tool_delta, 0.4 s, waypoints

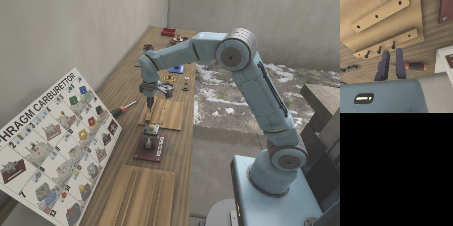R -48 506 724, 0 100 0, -30 0 -95, 15. Camera 579, 5 60 80, 100 -8 0

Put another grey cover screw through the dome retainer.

R500498516500500500500
